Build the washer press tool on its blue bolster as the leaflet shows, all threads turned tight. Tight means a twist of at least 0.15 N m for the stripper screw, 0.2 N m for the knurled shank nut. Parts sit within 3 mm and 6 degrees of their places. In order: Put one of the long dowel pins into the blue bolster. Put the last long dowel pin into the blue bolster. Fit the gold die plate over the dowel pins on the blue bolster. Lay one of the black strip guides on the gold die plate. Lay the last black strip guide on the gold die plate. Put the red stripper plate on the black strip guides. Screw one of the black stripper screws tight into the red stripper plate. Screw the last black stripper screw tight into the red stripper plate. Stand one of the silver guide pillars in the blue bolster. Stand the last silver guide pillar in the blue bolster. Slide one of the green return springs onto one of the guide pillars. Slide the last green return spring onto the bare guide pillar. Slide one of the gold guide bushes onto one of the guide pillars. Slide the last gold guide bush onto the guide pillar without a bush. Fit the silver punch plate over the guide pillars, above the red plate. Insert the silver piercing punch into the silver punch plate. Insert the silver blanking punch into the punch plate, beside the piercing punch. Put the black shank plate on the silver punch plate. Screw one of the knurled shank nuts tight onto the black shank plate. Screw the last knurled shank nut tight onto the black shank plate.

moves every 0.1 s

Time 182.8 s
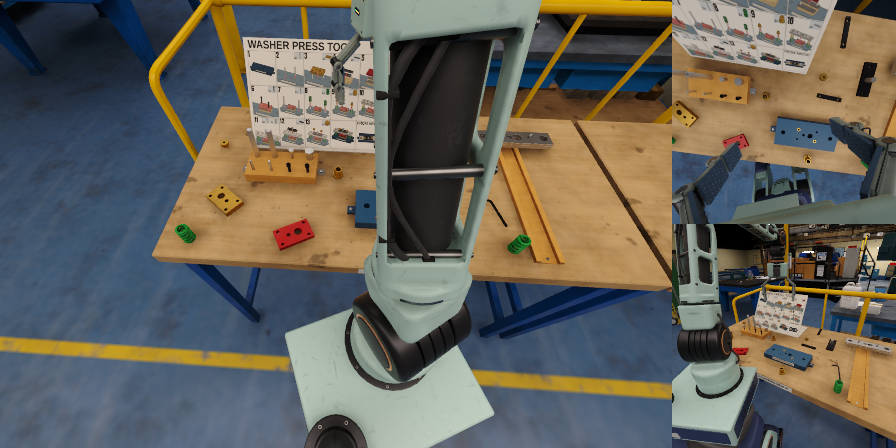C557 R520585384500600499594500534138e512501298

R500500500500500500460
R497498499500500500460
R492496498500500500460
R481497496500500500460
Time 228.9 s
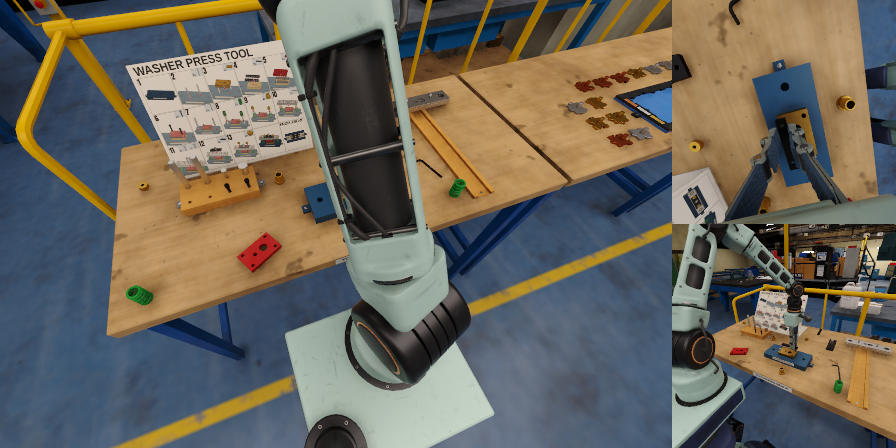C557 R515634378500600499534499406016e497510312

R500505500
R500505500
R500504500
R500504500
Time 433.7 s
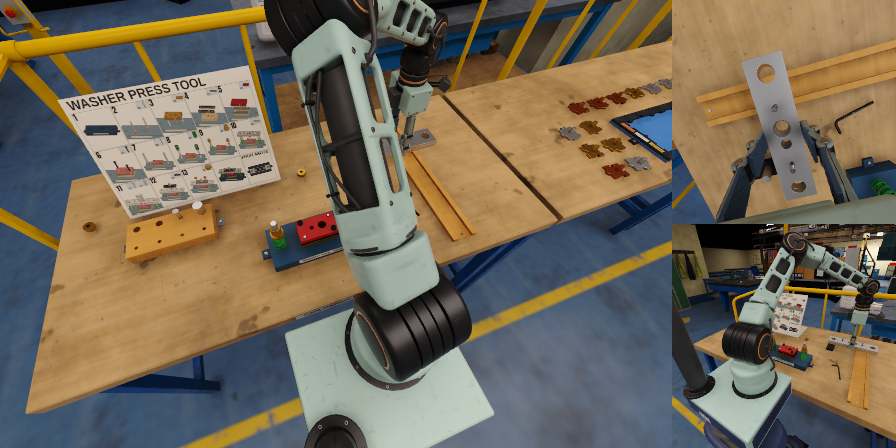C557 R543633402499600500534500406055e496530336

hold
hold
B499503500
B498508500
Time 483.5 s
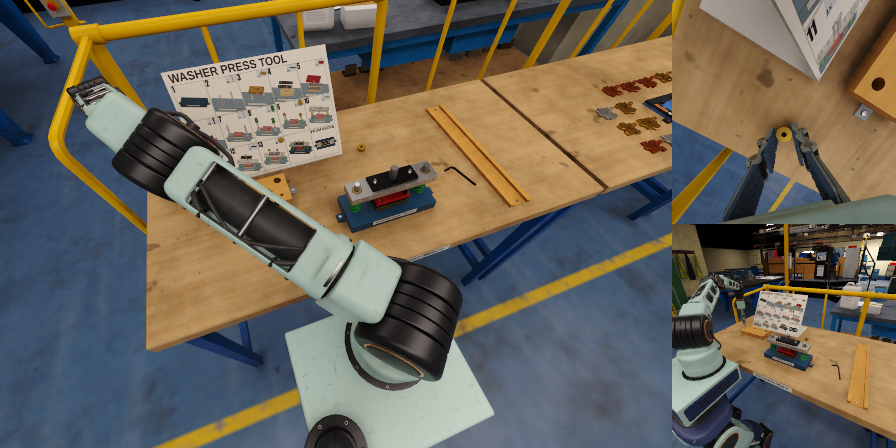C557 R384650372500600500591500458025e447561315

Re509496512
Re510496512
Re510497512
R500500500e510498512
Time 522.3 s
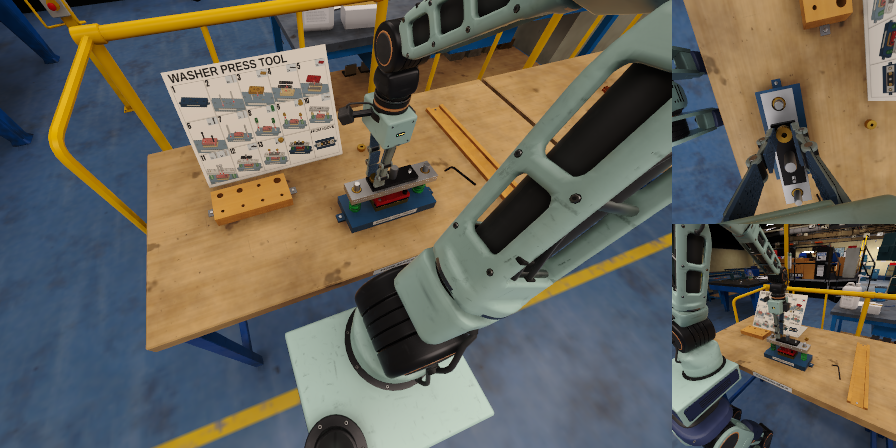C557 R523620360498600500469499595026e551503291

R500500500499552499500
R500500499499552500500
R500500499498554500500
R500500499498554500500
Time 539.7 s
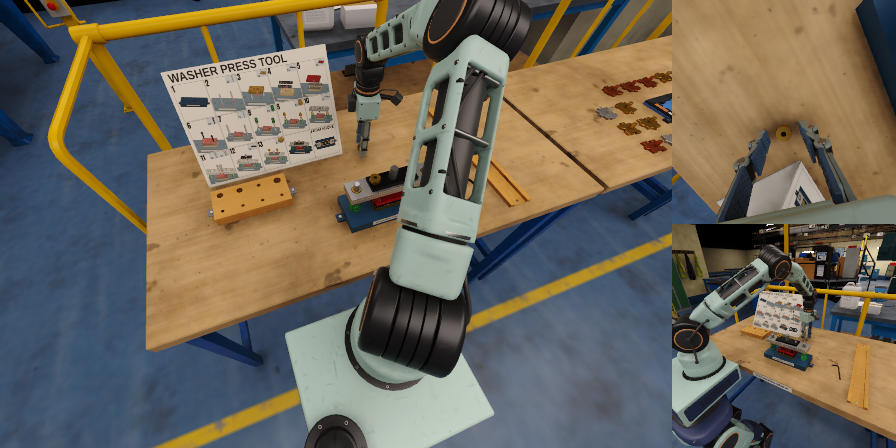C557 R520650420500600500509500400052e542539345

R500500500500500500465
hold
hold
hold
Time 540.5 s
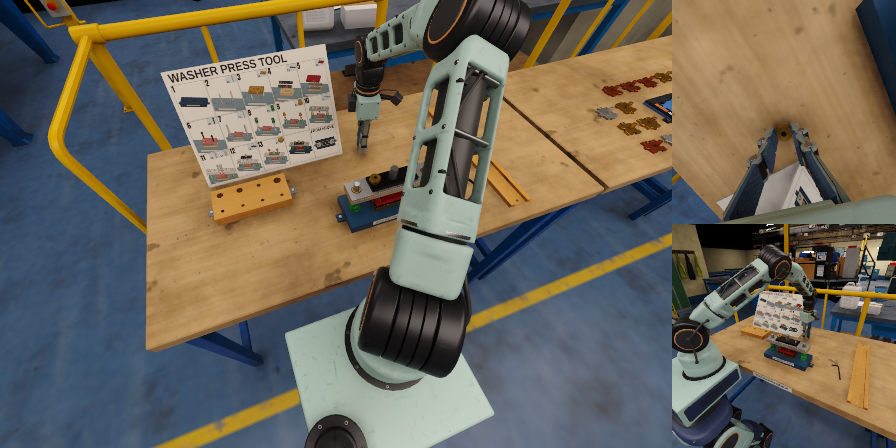C557 R520650420500600500509500400025e542539345

R500493500500499500500
R500486500500497500500
R500478499500488500500
R501473499500477499500
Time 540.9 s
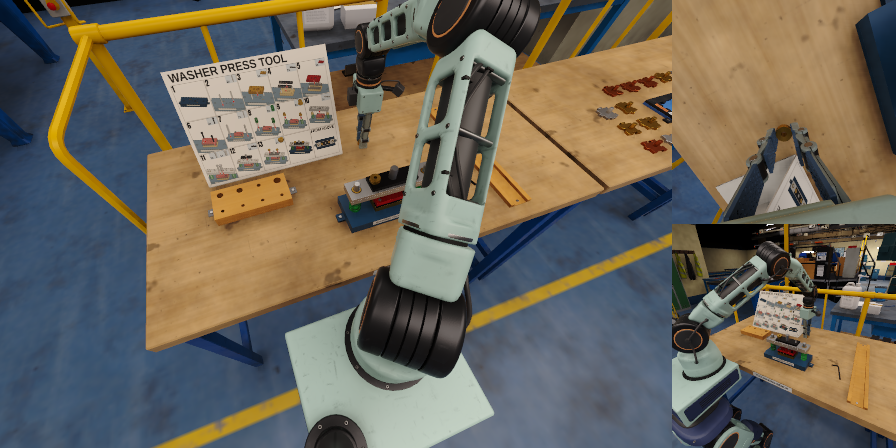C557 R520643420500600500522500403025e542536343

R502471498500471499500
R502472497500468500500e511493491
R502474496500467500500e512494492
R503477495500467500500e511494492
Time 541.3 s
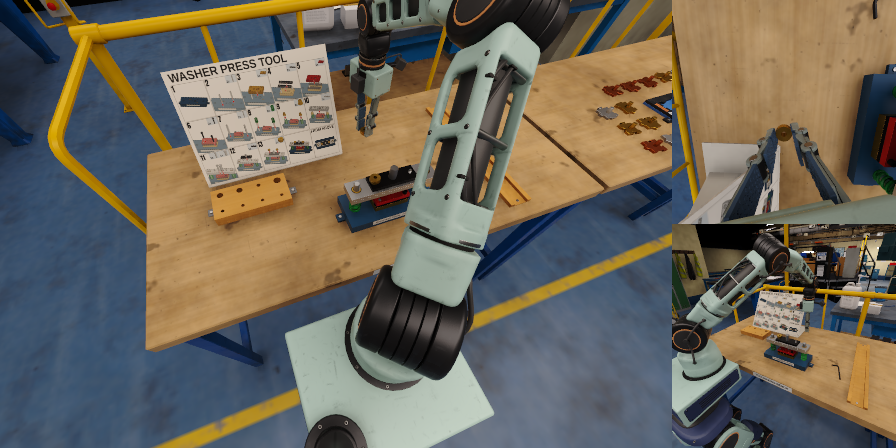C557 R521631418500600501565500424025e546532339

R503479494499467500500e509494492
R504480493499467500500e509495492
R503481492500467500500e510494491
R504483491500467500500e510494490
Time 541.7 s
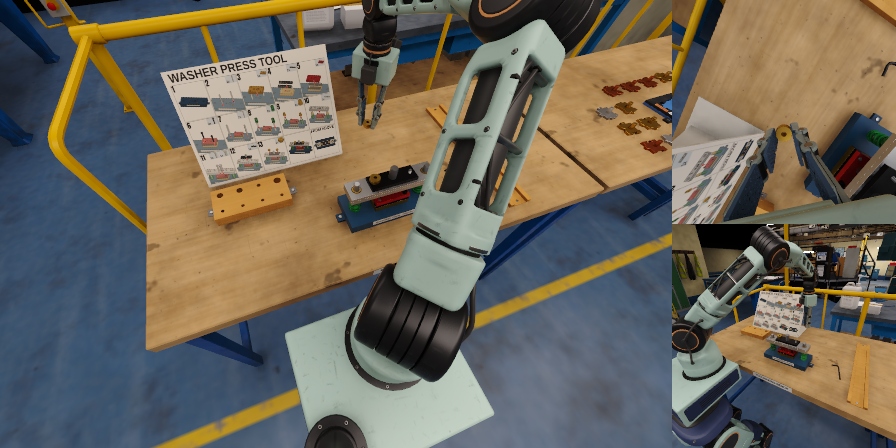C557 R522622415500600501594500465025e550530335

R505484490500467499500e511495490
R505485489500468499500
R506487489500467500500
R506488488499467500500
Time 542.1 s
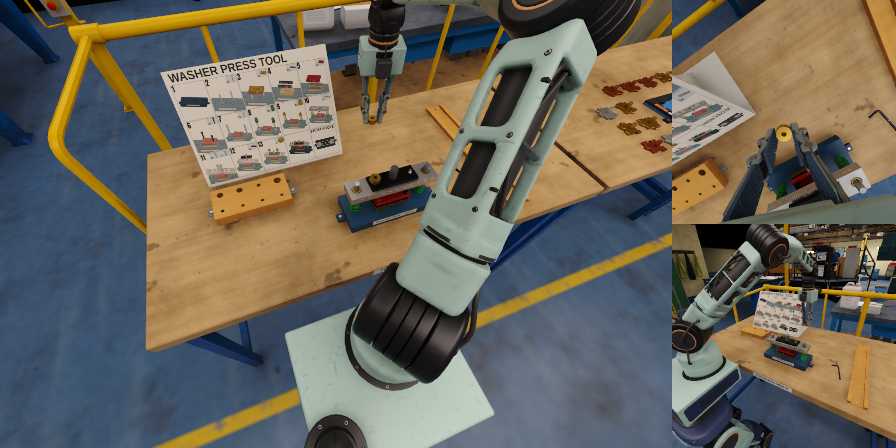C557 R525616410500600501599500514025e555527330

R507490486499467500500
R507491486500467500500e514497488
R508492485500466500500e516499488
R508494485499467500500e515499489
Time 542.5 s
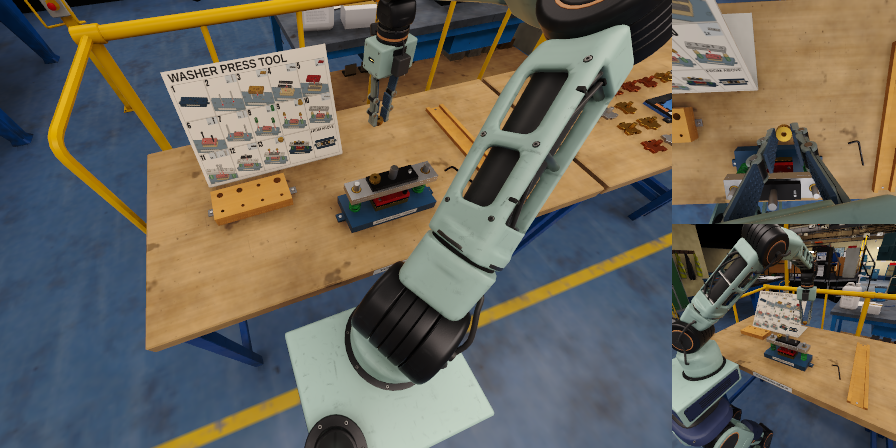C557 R528612404500600501580500560025e561525325

R507495485500467499500e514499488
R507496484500467500500
R508497483500467500500
R509498484499467500500
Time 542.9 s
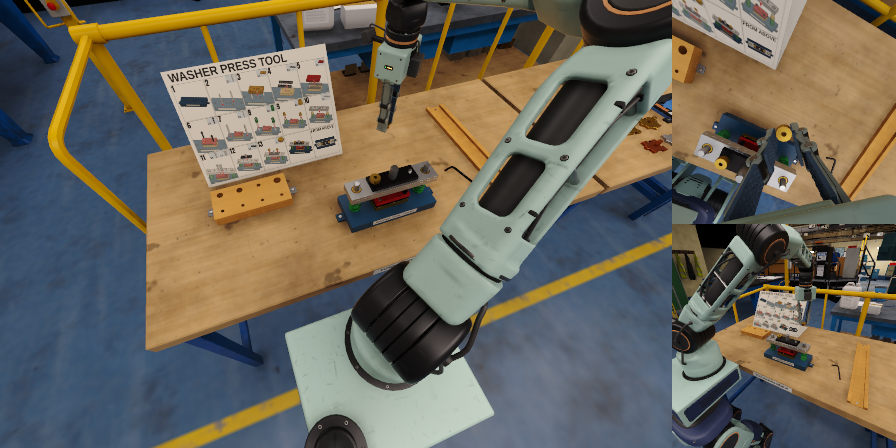C557 R531611397499600501542499591025e567525319

R509499484499466499500e517504489
R509500483500467499500e518505488
R509500482500467500500
R508500482499467500500
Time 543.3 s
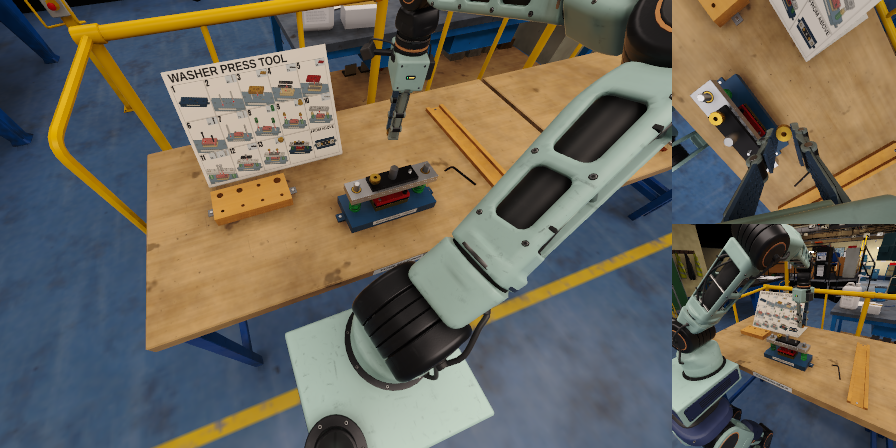C557 R535610390500600501492499600025e575526313

R509501482499467500500
R509501481500467500500e519509486
R510501480500467500500
R511501479500467500500
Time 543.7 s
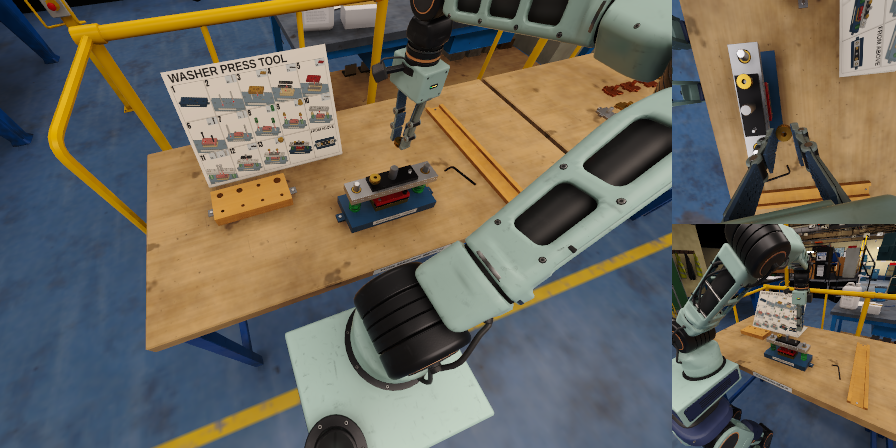C557 R540611381500600501445499584025e583529307

R511502478499468500500
R511503477499469500500e519513483
R511504479500473499500e518513484
R510506480500477499500
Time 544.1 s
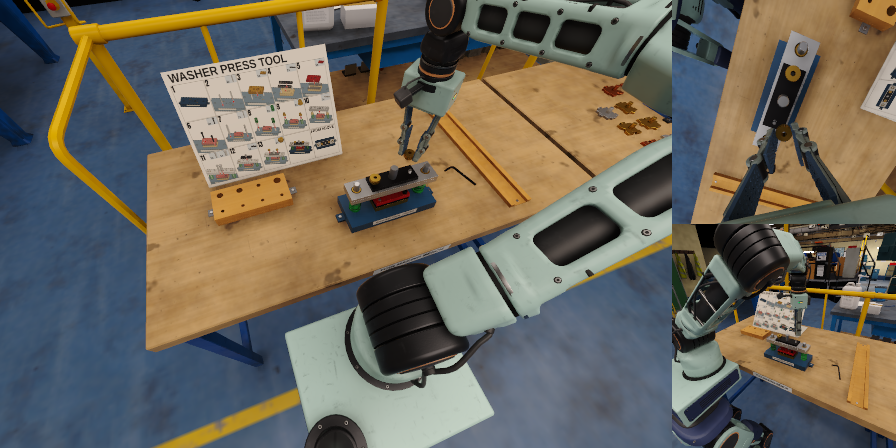C557 R544612372500600501415500553025e591534299

R507509486499483500500
R504511493499490500500
R501508498
R500504499
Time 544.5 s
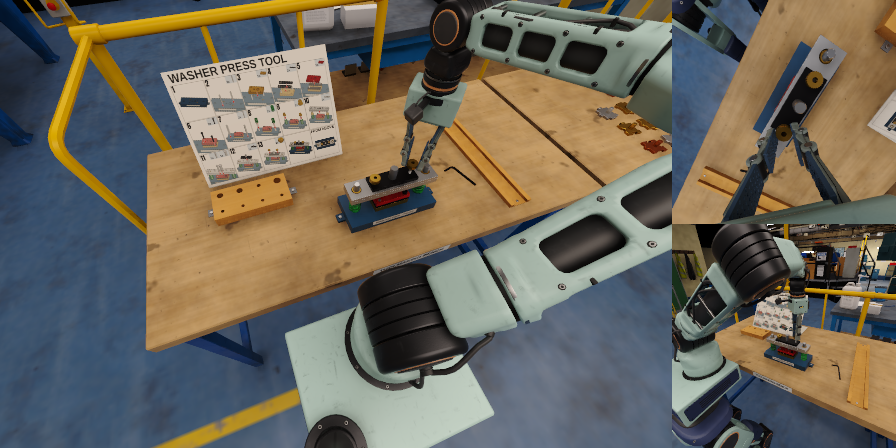C557 R546616369500600500409500541025e594538296

hold
R500501500
hold
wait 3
R500501500
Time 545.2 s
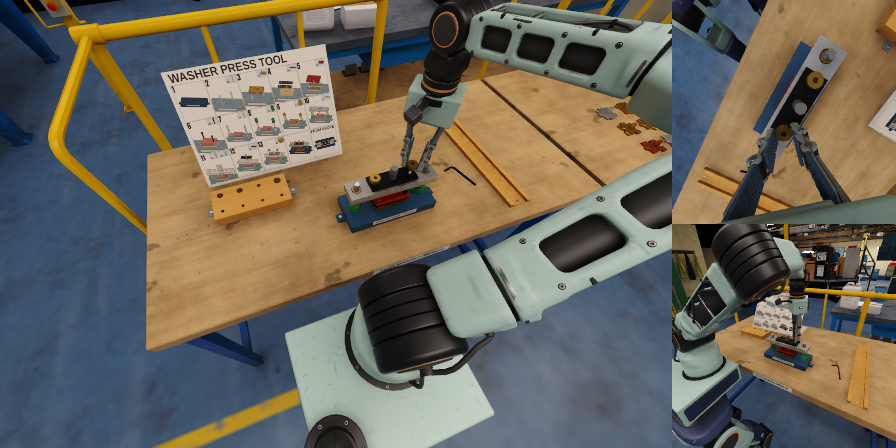C557 R546617369500600500409500541025e594538296

R499502500
R499502500
R500502500
R500502500
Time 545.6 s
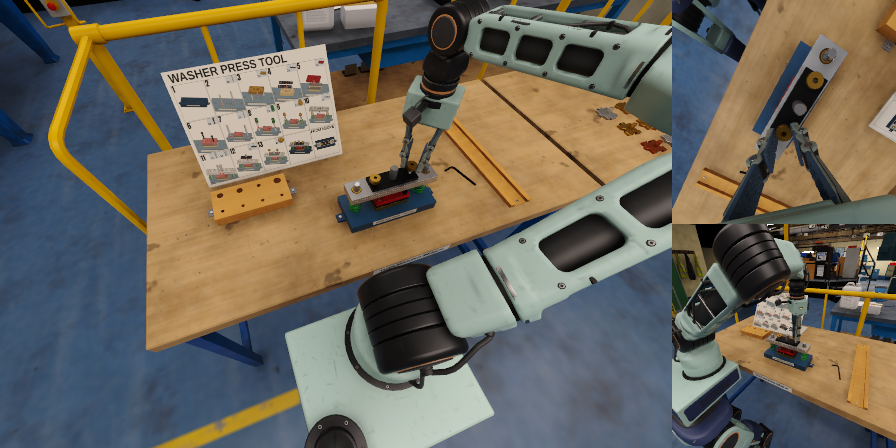C557 R546617369500600500409500541025e594538296

R500502500
R500503500
R500504500
R500503500
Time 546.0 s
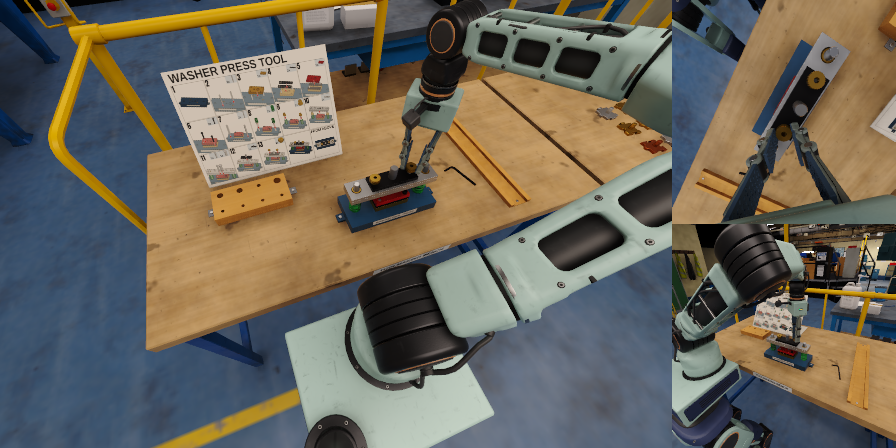C557 R546619369500600500409500541025e594538297

R500503499500500501500
hold
R500500500500500500500
hold
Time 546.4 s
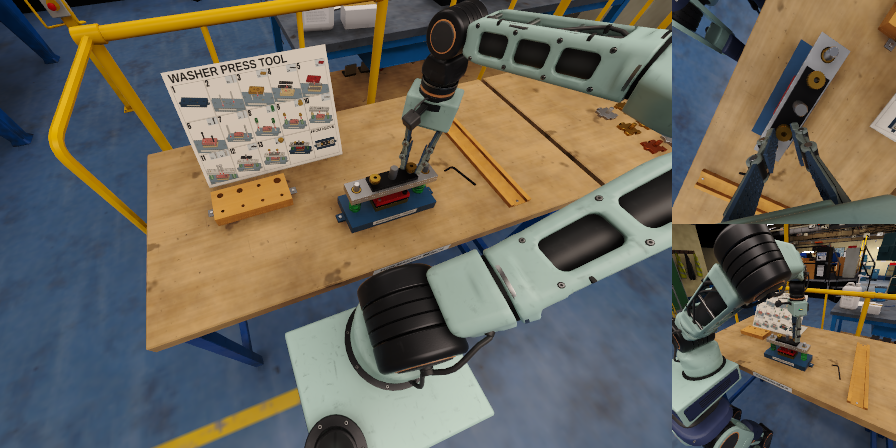C557 R546619369500600500409500541025e594538297

hold
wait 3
R500500500500502501500
R500500499500514501500
R500500500500529500500
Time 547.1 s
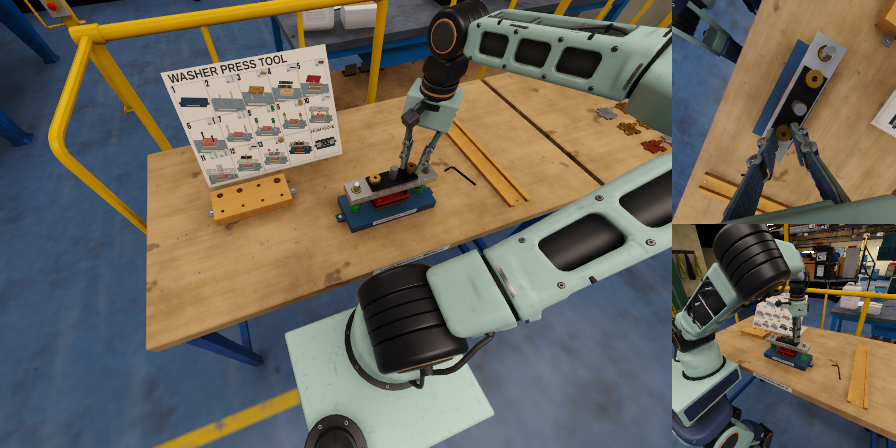C557 R546619369500600500413500549025e594537296

R500500500500542500500
R500500500500550500500e484478495
R500500500500554500500
R500500500500555500500
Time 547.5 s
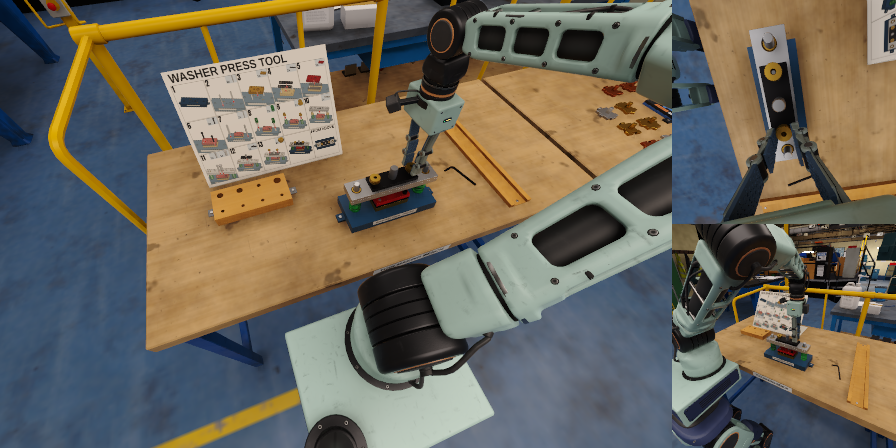C557 R546619369500600500466500594025e587527294

R500500500500554500500e478476495
R500500500500554500500
R500500500500554500500
R499500500500554500500e473478497
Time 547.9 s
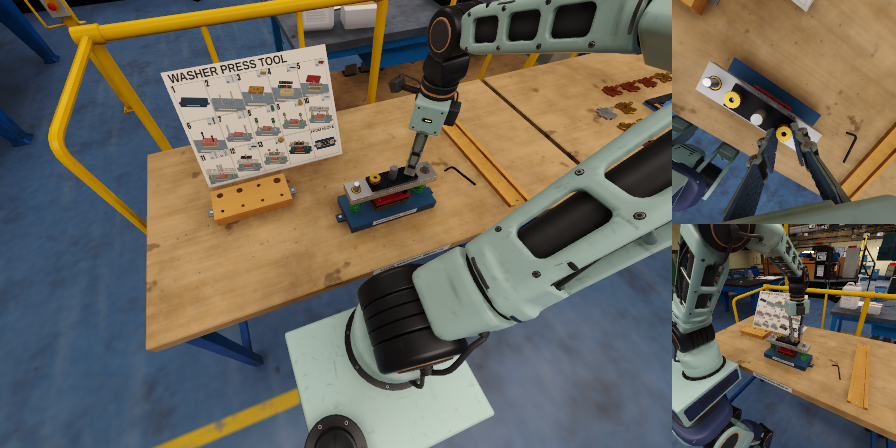C557 R546619369500600500545500589025e576517293

R499500500500554500500
R499500500500554500500e472482500
R499500500500554500500
R499500500500554500500e473486501
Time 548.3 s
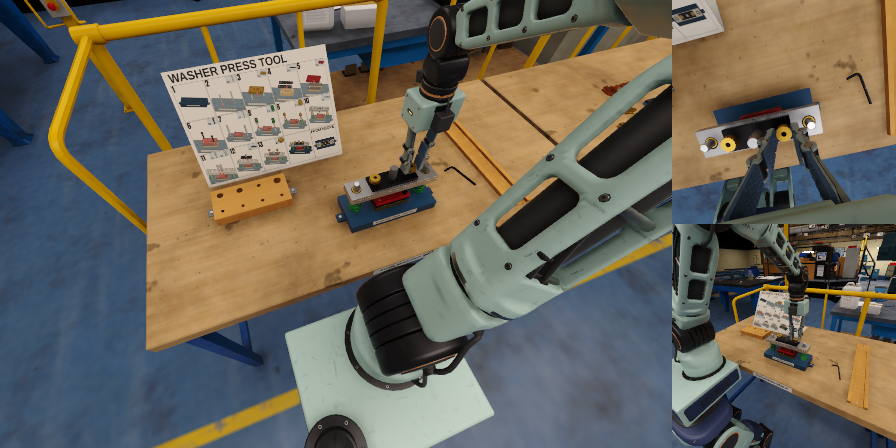C557 R546619368500600500596500528025e564509292

R499500500500554500500
R499500500500554500500e476490502
R499500500500554500500
R499500500500555500500e481493502
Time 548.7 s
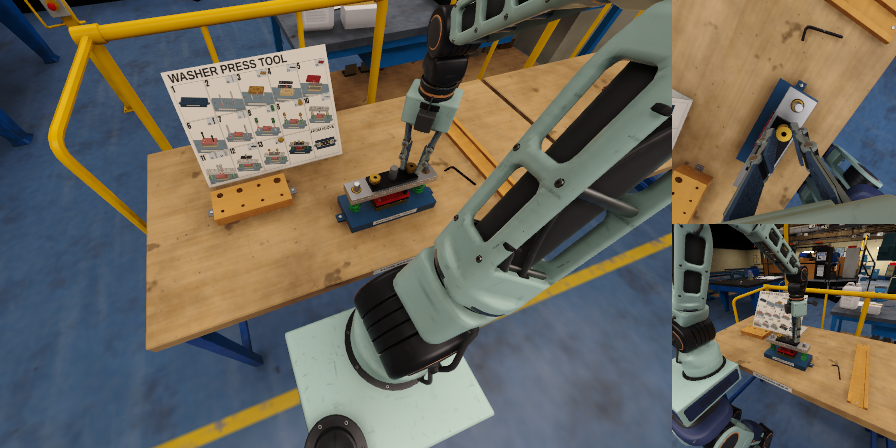C557 R546619368500600500586500449025e553505293

R499500500500554500500
R499500500500554500500
R499500501500554500500e487496502
R499500501501554500500
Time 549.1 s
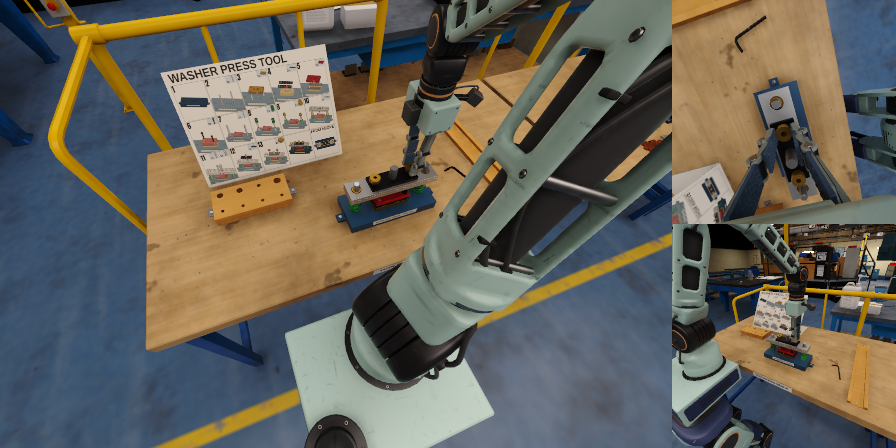C557 R546619368501600499523499403025e546503294

R499499500501554500500
R499499501501554500500e492498501
R499499501501554501500
R500499501501554501500
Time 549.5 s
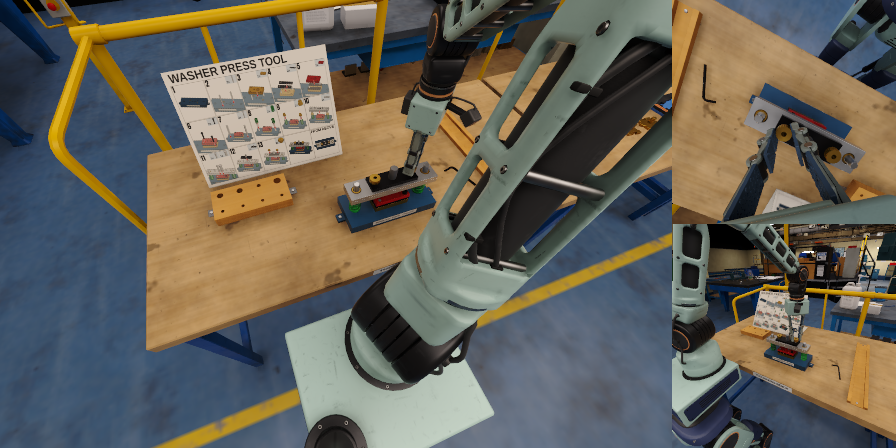C557 R545619368500600499445499417025e542502295

R499499501501555500500
R499499501500553500500
R499499500500542500500
R500499500501530500500
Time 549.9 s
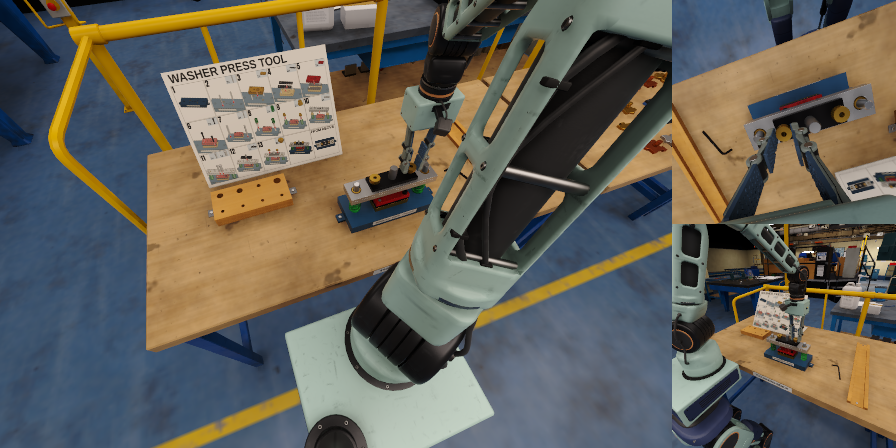C557 R546619369500600499403500477025e538501296

R500499500500516500500
R499499500500506500500
hold
hold
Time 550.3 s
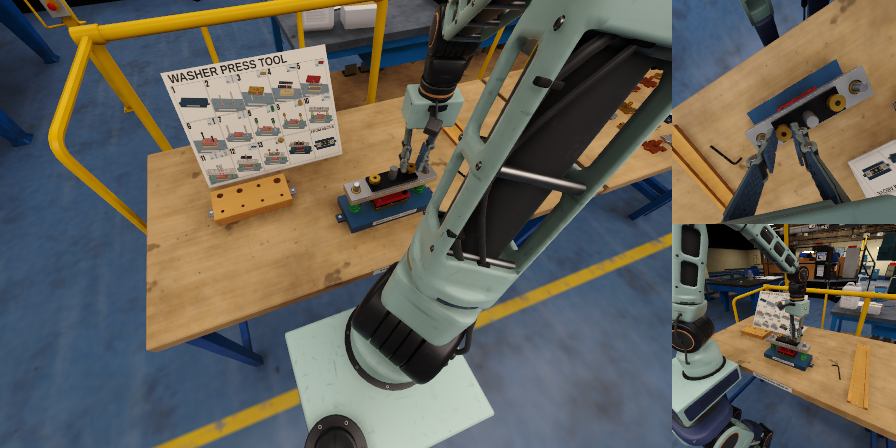C557 R546619369500600500400500492025e538501296

R500500500
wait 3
R499500500500485500510
R499500500500470500509
R500500500500458500500
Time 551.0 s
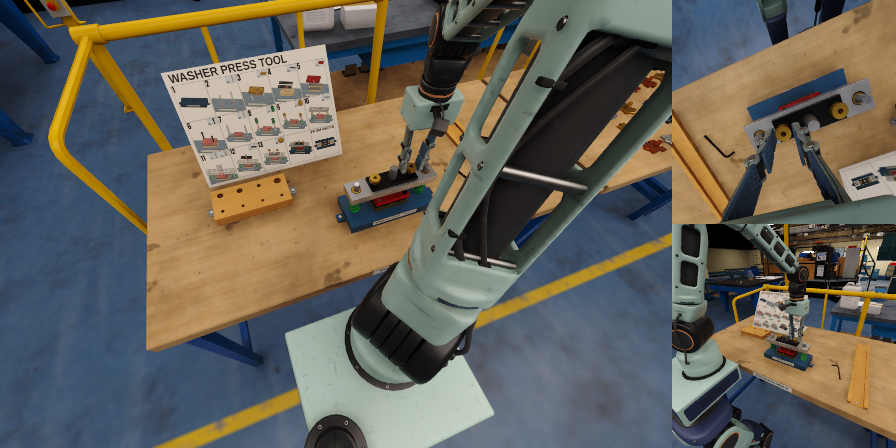C557 R545619369500600500404500471034e538501296

R500500500500450500500
R501500500500447500500e509501498
R500500500500447500500
R500500500500447500500
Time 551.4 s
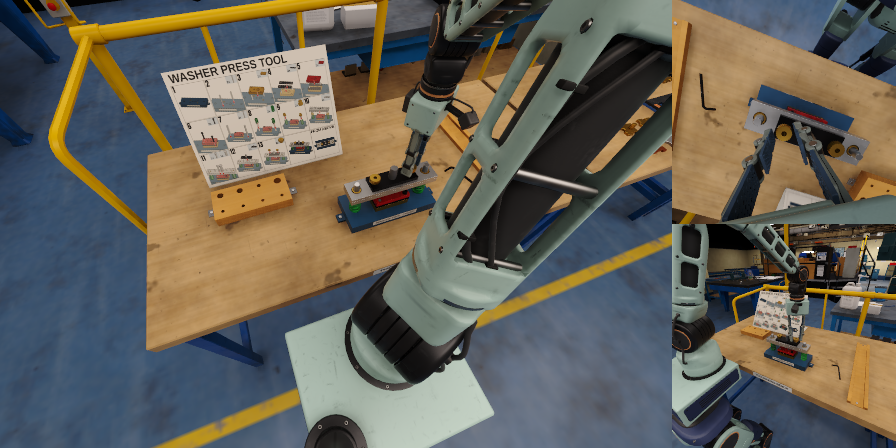C557 R546619369500600500451500413034e541502295

R500500500500447500500e511502499
R500500500500446500500
R501500500500447500500
R500500500499447500500
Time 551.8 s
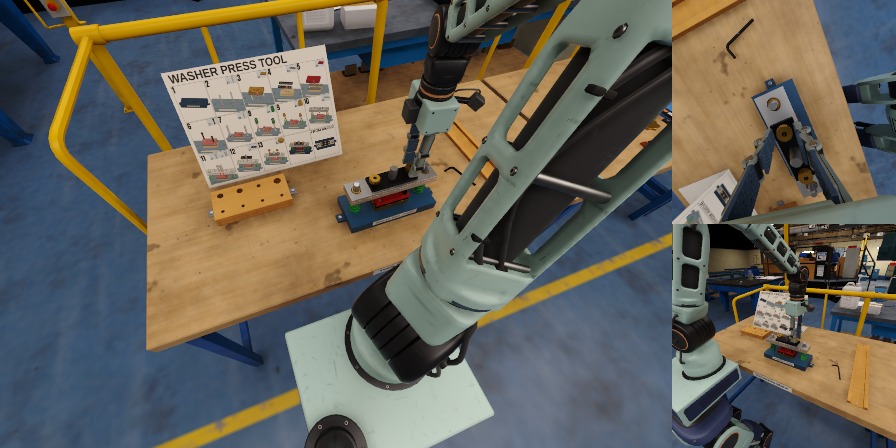C557 R546619369500600499529500404034e545503295

R500500500499447500500e515505499
R500500500500447500500
R500500499500448501500
R499500500500448500500e519506498
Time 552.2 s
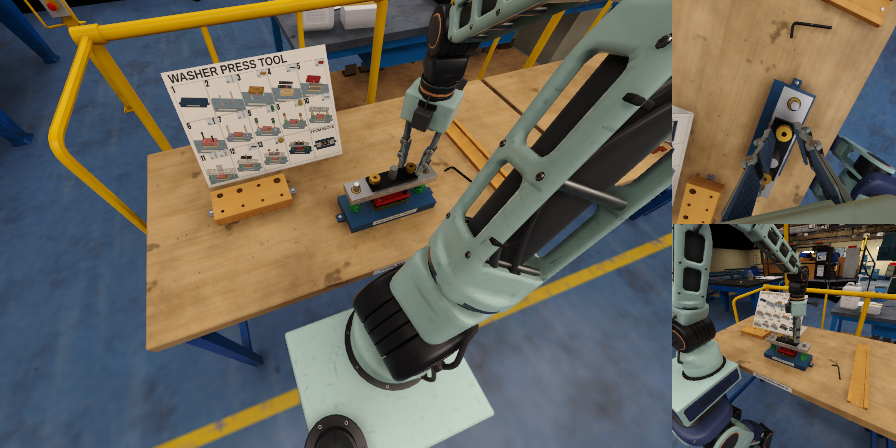C557 R546619369500600499589500454034e551504294

R500501500500447500500
R501500500500447500500
R500500500500448500500e523510499
R500500500500447500500
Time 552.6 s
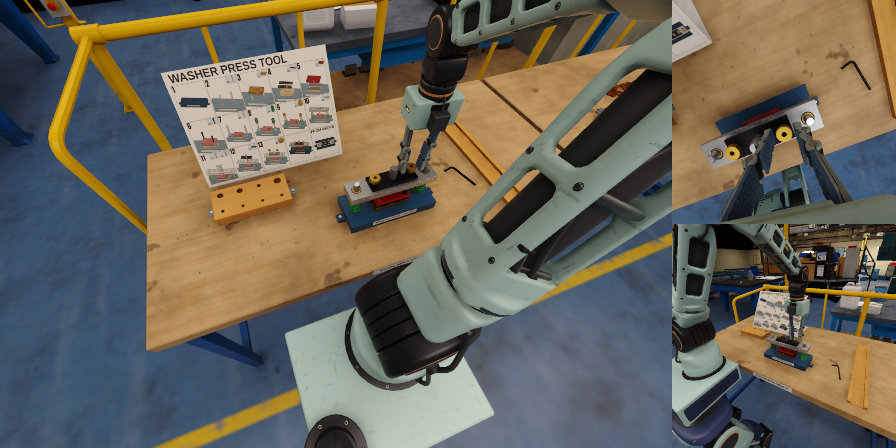C557 R546619369500600499595500531034e561508293

R501501499499446500500
R500500500500447500500e527517500
R500500500500448500500
R500500499500447500500
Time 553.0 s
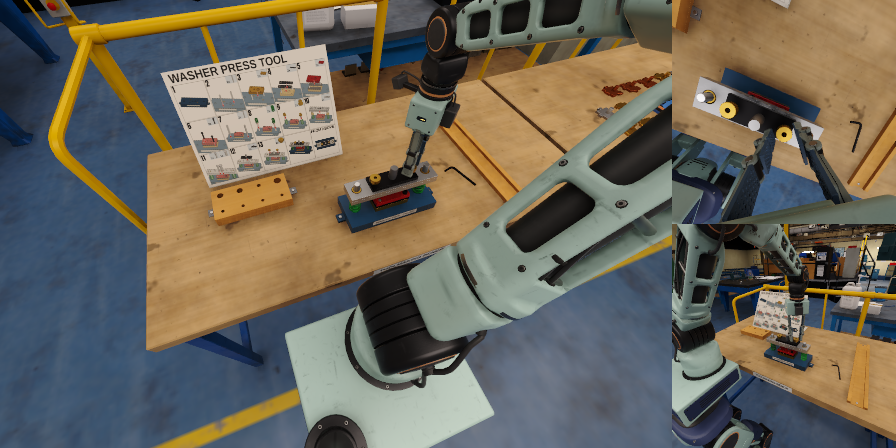C557 R546619369501600499543500590034e572515293

R500501500500448500500
R500501500500447500500e527524503
R500500500499447500500
R500500500499447500500
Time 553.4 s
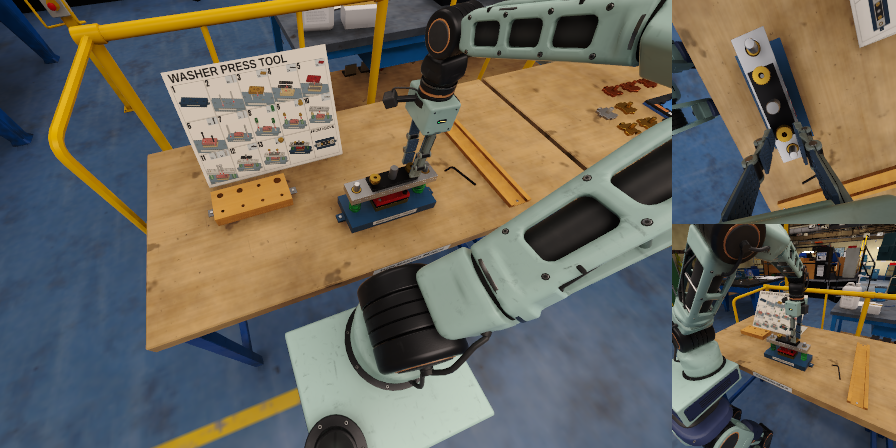C557 R546619369501600499465501594034e583524294

R500500500500448500500
R500501500500447501500e522526504
R500501500500447501500
R500501500500448500500
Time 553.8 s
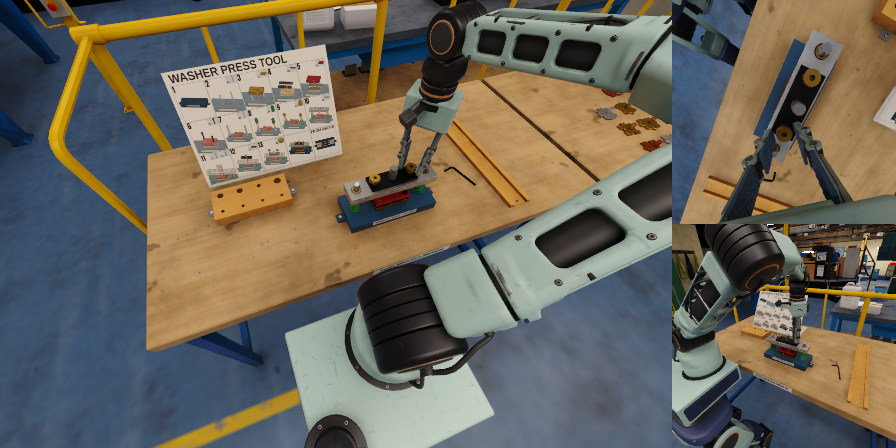C557 R545619369500600500408500540034e592535296

R500500499500447500500e515525506
R500500499500446500500
R500501500500450500482
R499501500500461500500e508519506
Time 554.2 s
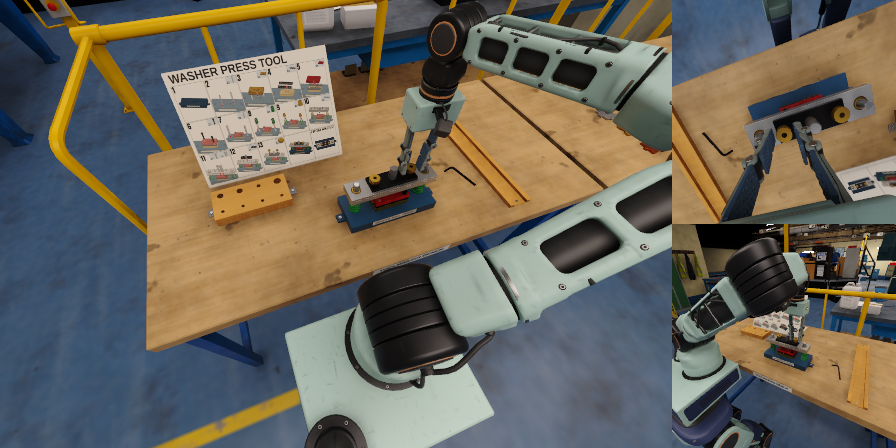C557 R545620369500600500407500463033e598545298

R500500500500474500500e509524507
R499500500500483501500e512538512
R499500500500492500500e509530510
R499500500500498500500
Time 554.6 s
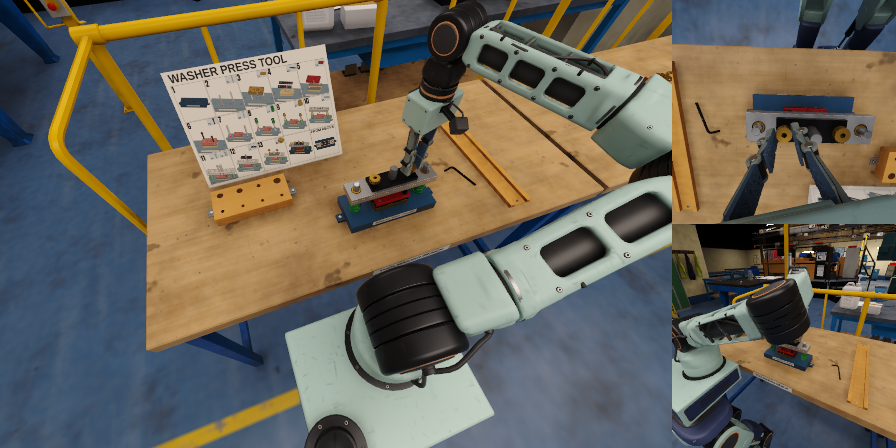C557 R545619369500600500421500439026e602557302

hold
hold
R499500500500515501500
R499500500500530501500
